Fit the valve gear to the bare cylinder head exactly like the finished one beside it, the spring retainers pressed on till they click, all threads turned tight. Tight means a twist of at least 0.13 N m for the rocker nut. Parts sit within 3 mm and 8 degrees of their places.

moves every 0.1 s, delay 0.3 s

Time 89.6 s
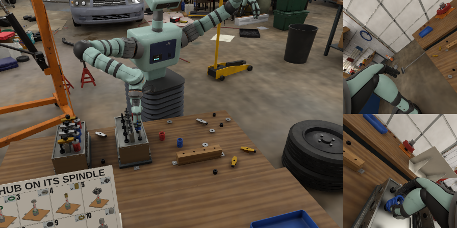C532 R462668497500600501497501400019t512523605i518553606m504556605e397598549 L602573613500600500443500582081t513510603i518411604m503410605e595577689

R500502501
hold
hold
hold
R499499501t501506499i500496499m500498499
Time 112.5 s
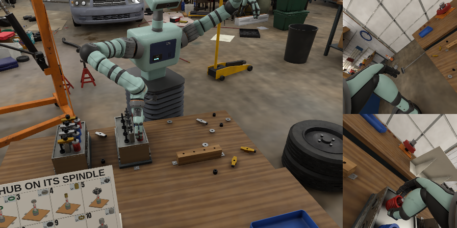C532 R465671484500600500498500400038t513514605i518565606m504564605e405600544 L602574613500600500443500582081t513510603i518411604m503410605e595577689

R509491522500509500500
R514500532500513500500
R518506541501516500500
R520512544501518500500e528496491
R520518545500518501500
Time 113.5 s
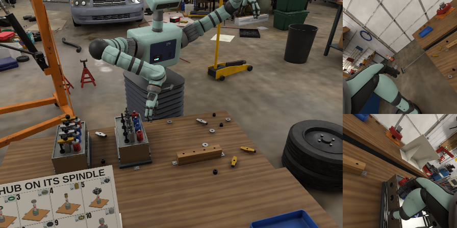C532 R478669512500600499458499409038t513514605i518565606m504564605e419595541 L602573613500600500443500582081t513510603i518411604m503410605e595577689

R518526542501517500500
R517526542501517500500
R517526541500517499500
R515524536500515499500
R512520530501512500500
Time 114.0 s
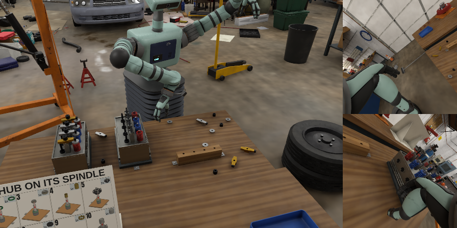C532 R488685536500600500430500428038t513514605i518565606m504564605e442605537 L602574613500600500443500582081t513510603i518411604m503410605e595577689

R508514523501509500500
R505508515500506499500
R502503507
R500500503
R499499501501500500500
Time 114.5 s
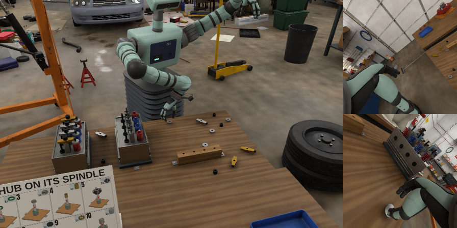C532 R496697554499600500414499449038t513514605i518565606m504564605e458619540 L602574614500600500443500582081t513510603i518411604m503410605e595577689

hold
hold
hold
hold
hold
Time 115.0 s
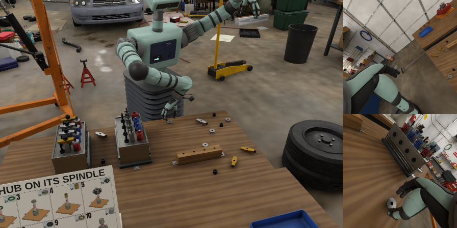C532 R497698556500600500413500451038t513514605i518565606m504564605e460621541 L602574614500600500443500582081t513510603i518411604m503410605e595577689

hold
hold
R498499499
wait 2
R498505499
R497512498e498513501
R497512499
R498509500t500505500i499496500m500497500
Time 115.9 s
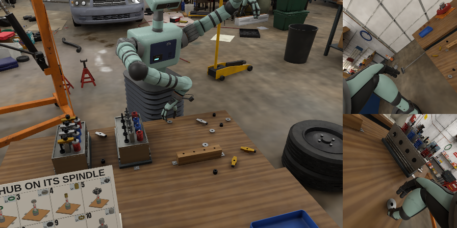C532 R497698555500600500413500451038t513514605i518565606m504564605e459621540 L602574614500600500443500582081t513510603i518411604m503410605e595577689

R499505500t500507500i499494500m500495500
Ri500494500
Rt500506500i500494500m500495500
Rt500505500i500494500m500495500
Rt500505500i500494500m500495500
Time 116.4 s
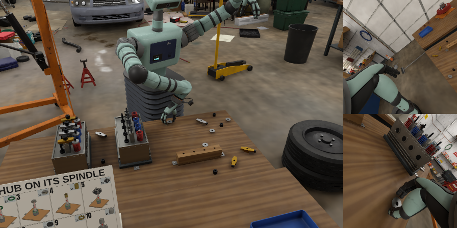C532 R496704555500600500413500451032t513517605i518562606m504562605e459626541 L602574614500600500443500582081t513510603i518411604m503410605e595577689

Rt500500499i500494500m499500500
Rt500503499i500498499m500499499
Rt500508498i500496498m500498499
Rt501514497i500494498m500496499
Rt501511497i500495498m500497499
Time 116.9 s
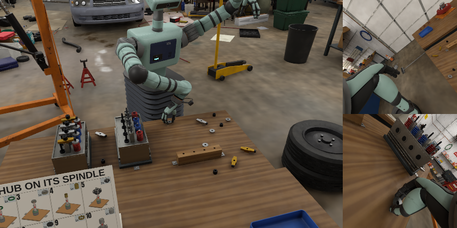C532 R496704555500600500413500451022t513521605i518554606m504557606e459626541 L602574614500600500443500582081t513510603i518411604m503410605e595577689

Rt501509498
Rm500496499
hold
R498497500
R498490499500499500500
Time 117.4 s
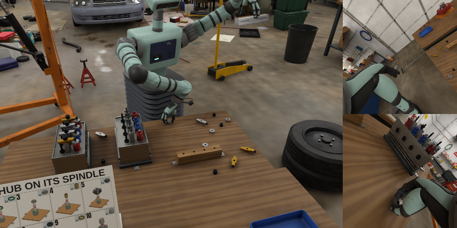C532 R496704555500600500413500451020t513523604i518554605m503557605e459626541 L602574614500600500443500582081t513510603i518411604m503410605e595577689

R497481496500498500500
R493477486500494500500
R488476476500490500500
R484474468500487500500
R482472462499484500500
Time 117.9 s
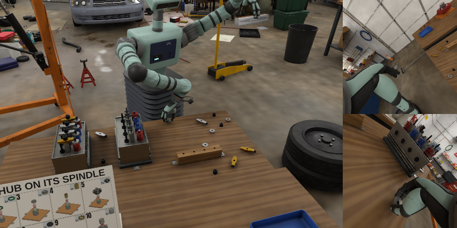C532 R496700554500600500414500449020t513523604i518554605m503557605e458622540 L602574613500600500443500582081t513510603i518411604m503410605e595577689

R481471459499483500500t501510498i499494499
R481471459500483500500t501511497m501495498
R481471460500483500500t501512496i499492498e460480502
R481471461499483500500
R481470460499483500500t501512497
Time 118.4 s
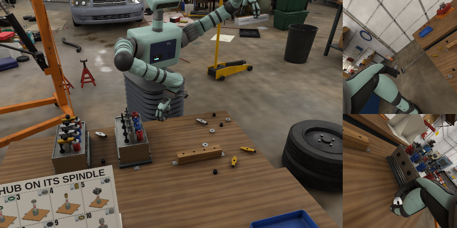C532 R488686536500600500430500429020t513523605i518554605m503557605e442606537 L602574613500600500443500582081t513510603i518411604m503410605e595577689

R481471460499483500500
R482472461499483500500
R483473463499484500500
R485477468499487500500
R487482473500489500500t501511497i500494498
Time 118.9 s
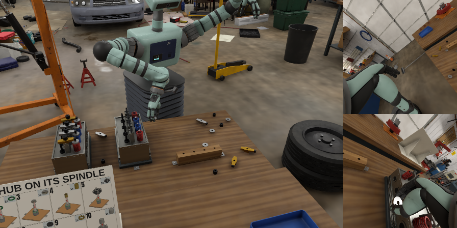C532 R478670513500600500457500410019t513523604i518553605m504557605e420595541 L602573613500600500443500582081t513510603i518411604m503410605e595577689

R488488476500490500500t501509498i500495499m500496499
R489494477499490500500
R488498476499489500500
R488500476499489500500
R491501482499492500500t501511497i499494498
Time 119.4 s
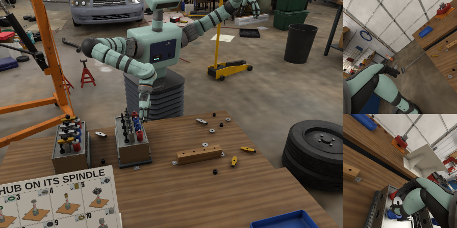C532 R470660496500600501481501402019t513523604i518553605m504557605e407593545 L602573613500600500443500582081t513510603i518411604m503410605e595577689

R494502489500496500500t501512497i499493498m500495498
R497501495500498500500t501513497
Rt501509498i500495499m500496499
hold
hold
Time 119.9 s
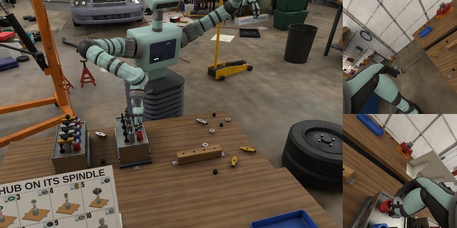C532 R465661484500600501497500400019t513523604i518553605m503557605e404596546 L601573613500600500443500582081t513510603i518411604m503410605e595577689

hold
hold
R500498502
R501498502
hold
hold
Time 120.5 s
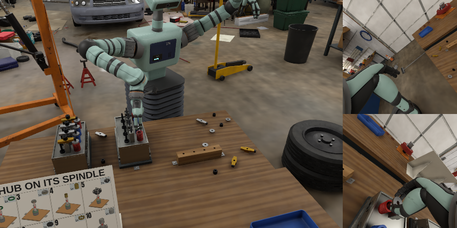C532 R465661484500600500497500400020t513523605i518554606m503557605e404596546 L601573613500600500443500582081t513510603i518411604m503410605e595577689

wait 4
R500501501
R500503501
R500505501
R500506501
R499506501
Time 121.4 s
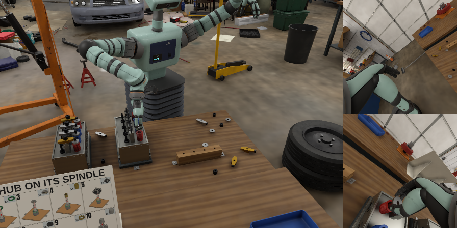C532 R465662484500600500498500400020t513523605i518554606m503557605e404596546 L602573613500600500443500582081t513510603i518411604m503410605e595577689

R499506501
R499506501
R499505501
R500502501
hold
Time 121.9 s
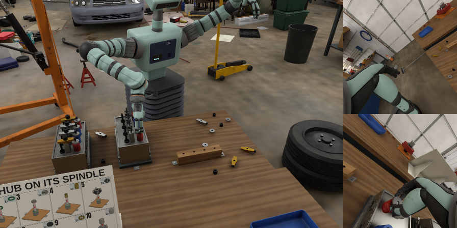C532 R465666484500600500497500400020t513523605i518554606m503557605e405597545 L602573613500600500443500582081t513510603i518411604m503410605e595577689

hold
R499499501t500506499i499496499m500497499
Rt500502500i500499500m500499500
Rt500499500i500501500m500501500
R500498501t500499500i500501500m500502500
R500496501t500498500i500502500m500502500
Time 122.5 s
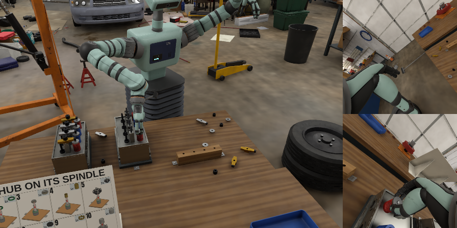C532 R465668484500600500498500400020t513523605i518554606m503557605e405598545 L602573613500600500443500582081t513510603i518411604m503410605e595577689

R499493501t500498500i500503500m500503500
R498491501t500495500i500507500m500505500
R497490501t500505500i500495500m500496500
R497492501t500507500
R499495501i500492499m500489499
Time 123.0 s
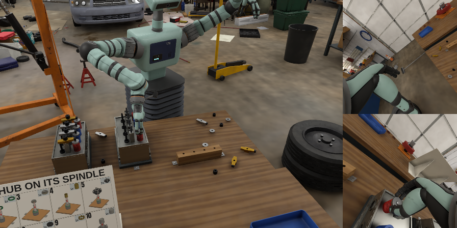C532 R465666484500600500497500400025t513520605i518556606m503559605e405598545 L602574613500600500443500582081t513510603i518411604m503410605e595577689

R500498501t500506499i500496499m500494499
Rt500502499i500498499m500500499
R500500501t500505498i500496499m500501500
R499501501t499501500i500499500m500499501
R499502501t500501500i500499500m500499501
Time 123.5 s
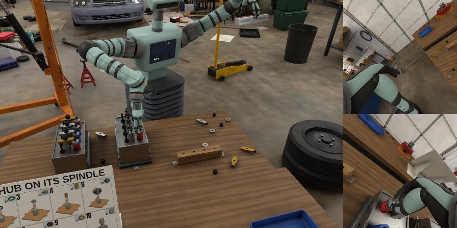C532 R464664484500600500497500400013t513526605i518551605m503552605e404597545 L601573613500600500443500582081t513510603i518411604m503410605e595577689

R500503501t500505499i500497499m500498499
R500506501t500499501i500501501m500498500
R499508501
R499511501t500499501i500502501m500500501
R499514500t500503499i500499499m501498500
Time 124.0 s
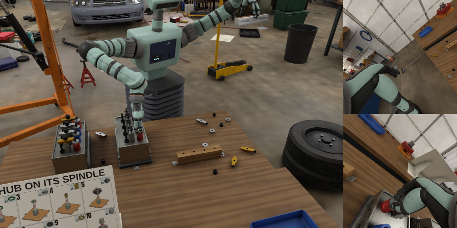C532 R464665484500600500497500400008t513529604i518549605m503552605e404597545 L601573613500600500443500582081t513510603i518411604m503410605e595577689

Rt500505498i500497498m501497499
Rt500503499i500498499
Rm500498500
Rt501506499i500498500m500497500
R497511499t502507498i500497499
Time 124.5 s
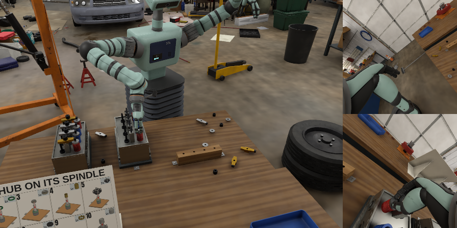C532 R465666484500600499498499400006t513531603i518547604m503552605e405598545 L602573615500600499443501582081t513510603i518411604m503410605e595577689

R497503499t501501499i500502500m500501500
R498494499t501490501i500513501m500509501
R502485500500499500500t500481502i500519502m500514501
R507480506500497499500t500482502i500516501m500512501
R516487514499494499500
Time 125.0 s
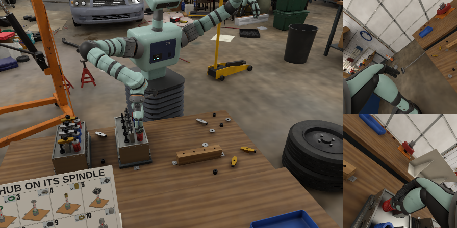C532 R465666485500600500498500400001t513534602i518545603m504550604e405598545 L602574614500600500443500582081t513510603i518411604m503410605e595577689

R526499519499491500500i500504500
R535508521500488500500m500501500
R541514523501486500500
R542516524500486500500e526505490
R541516525500485500500e527504491
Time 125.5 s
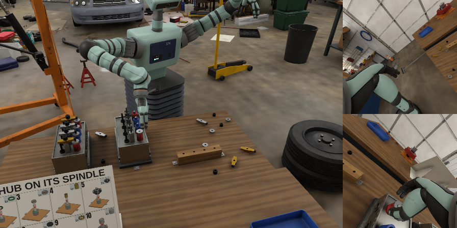C532 R472661489500600500506500400036t513515604i518564605m504564605e406596545 L601573614500600499443501582081t513510603i518411604m503410605e595577689

R540515525500485500500
R540515525500486499500
R541516525500486499500
R541516525500486499500
R540517524500486500500
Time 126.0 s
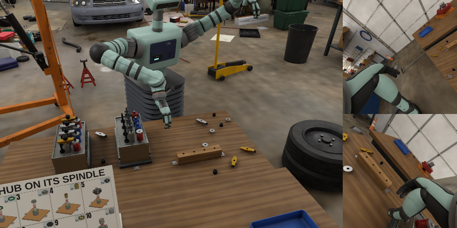C532 R495670501499600500533500406038t513514604i518565605m504564605e419599540 L602573613500600500443500582081t513510603i518411604m503410605e595577689

R540517524500485500500
R541515524500485499500
R540515525500486499500
R539516525500486499500
R540517524500486499500
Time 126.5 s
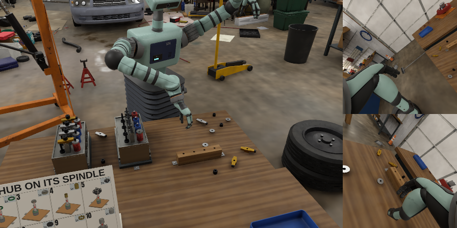C532 R518680514499600500558500418038t513514604i518565605m504564605e436606537 L602573613500600500443500582081t513510603i518411604m503410605e595577689

R538518523500486499500
R535519522500487500500
R530517518500489500500
R524513514500492499500
R515509510500494499500
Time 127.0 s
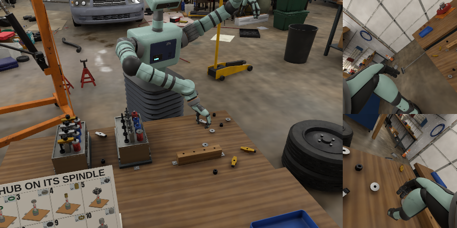C532 R541690528500600500578500437038t513514604i518565605m504564605e455615539 L602574614500600500443500582081t513510603i518411604m503410605e595577689

R508506506500496499500
R503502502
R500499501
hold
hold
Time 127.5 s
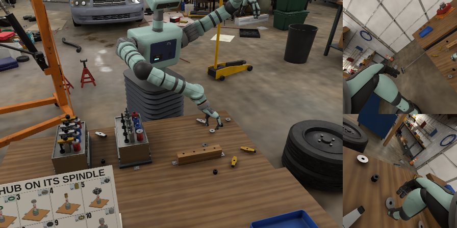C532 R553698535500600500586501449038t513514604i518565605m504564605e466621543 L602574614500600500443500582081t513510603i518411604m503410605e595577689

hold
hold
R497499499
hold
hold
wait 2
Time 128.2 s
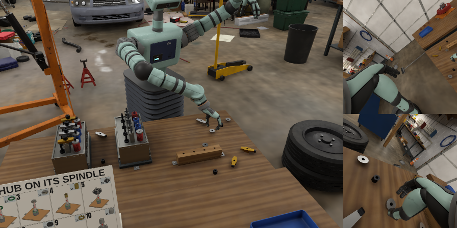C532 R553698535500600500586500449038t513514604i518565605m504564605e466622543 L602574614500600500443500582081t513510603i518411604m503410605e595577689

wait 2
R499505501
R500511502
R500512502
R499509501t500503500i500497500m500497500
R498504501t500506500i500495500m500495500
R498501501m500495500
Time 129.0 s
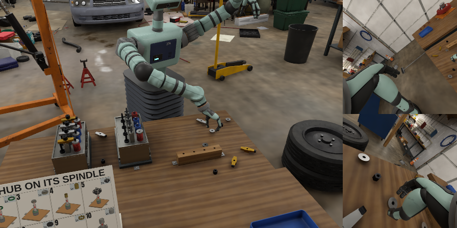C532 R553701535500600500586500449038t513514604i518565605m504564605e466624544 L602574614500600500443500582081t513510603i518411604m503410605e595577689

Rt500505500i500495500m500495500
Rt500504500i500495500m500495500
Rt500504500i500495500m500495500
Rt500504500i500495500m500495500
Rt500499500i500495500m500501500
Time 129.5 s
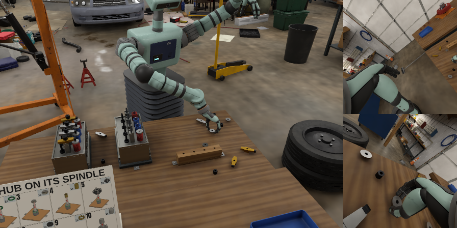C532 R553704535500600500586500449027t513520604i518559605m504559605e467626544 L602574614500600500443500582081t513510603i518411604m503410605e595577689

Rt500504499i500499499m500499499
Rt500510498i500497499m500497499
Rt501513497i500496499m500496499
Rt501509498m500497499
Rt501509498i499494499m500495499
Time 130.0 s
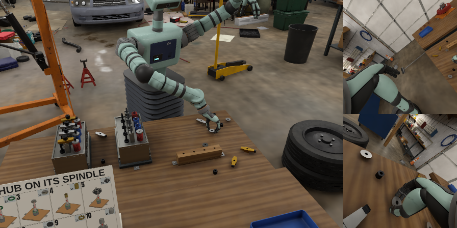C532 R553704535500600500586500449022t513520605i518555605m504556605e467626544 L602574614500600500443500582081t513510603i518411604m503410605e595577689

hold
R498497500t500508498
R497489500
R494481500500501500500
R482475499500503500500
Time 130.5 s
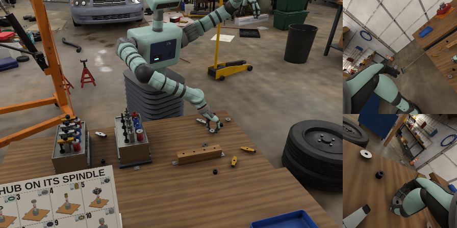C532 R553704535500600500586500449020t513522605i518555606m503556606e467626544 L602574614500600500443500582081t513510603i518411604m503410605e595577689

R470472497500504500500
R461473496500505500500
R455475496500506500500t500511497i500494498m500496498
R453477495500507500500t500512497m501495498
R452479495500507501500t500513497i500493498
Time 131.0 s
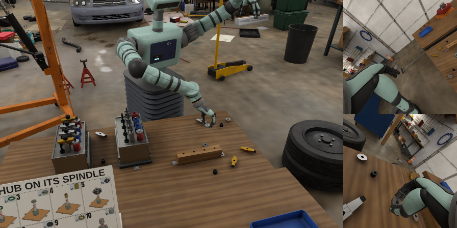C532 R544693534500600500584500445020t513522605i517554606m503556606e459618540 L602574614500600500443500582081t513510603i518411604m503410605e595577689

R452480495501507501500
R452480495501507501500m500495498
R451481495500507501500
R451481495500507500500
R452481495501507500500
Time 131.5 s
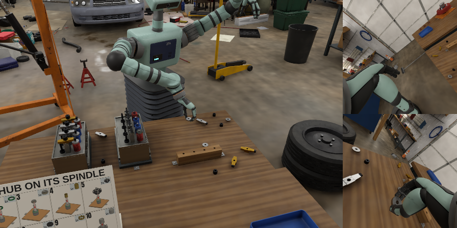C532 R519681531501600500576499435020t513522605i518554605m504556606e436607537 L602574613500600500443500582081t513510603i518411604m503410605e595577689

R451481495501507501500
R451481495500507501500
R452481495500507501500
R452481495500507501500
R452481495500507501500
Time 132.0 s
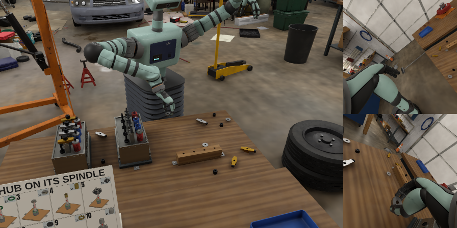C532 R493671528501600500567500425020t513522605i518554605m503556606e410599542 L602573613500600500443500582081t513510603i518411604m503410605e595577689

R452482495500507500500
R454484496500506500500
R461489496500506501500
R468494497500505501500
R478499498501503501500
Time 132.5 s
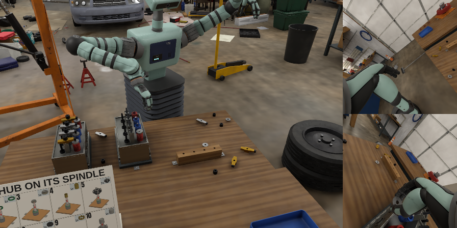C532 R467662525501600500556499417020t513522605i518554605m503556606e386595558 L601573613500600500443500582081t513510603i518411604m503410605e595577689

R487502499501502501500
R494501499
hold
hold
hold
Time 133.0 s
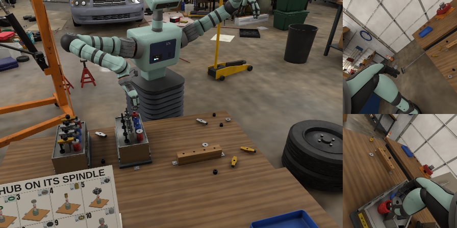C532 R454661524500600501551501414020t513522605i518554605m503556606e375595570 L601573613500600500443500582081t513510603i518411604m503410605e595577689

hold
hold
R501498502
Rt502512497m500494498
hold
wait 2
